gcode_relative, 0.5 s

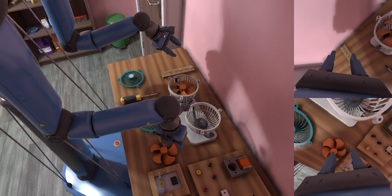R 413 -227 94, 9 -1 -100, 81 -58 8, 47. L 506 210 185, 65 7 -76, -54 -67 -52, 47. Base. Camera 335 -557 768, 1 64 -76, 99 -11 -8

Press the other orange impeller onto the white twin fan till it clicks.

T1 G91 G1 X-33.2 Y15.8 Z-24.2 A0.6 B4.7 C5.6 S46.9
T2 G91 G1 X-0.6 Y47.8 Z-0.4 A0.7 B-11.0 C0.6 S47.3
